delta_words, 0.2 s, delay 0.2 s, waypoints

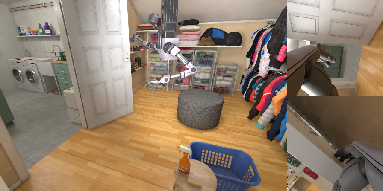R -250 77 2407, 1 13 -99, -100 2 -1, 96, tips 15 -12 123, 26 107 124, 5 107 125, -16 107 122, -40 103 103. L 60 591 1510, -57 69 -45, 73 17 -66, 96, tips 15 12 123, 26 -105 124, 5 -106 125, -16 -106 122, -40 -102 103. Base. Camera 1394, -1 40 92, 100 2 0

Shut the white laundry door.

R right 57 up 2 near 161 tipaway 6 ccw 35t500500500i500499501m500499500r500500500l500499500 L right 0 tipaway 0t500500500 B500500500
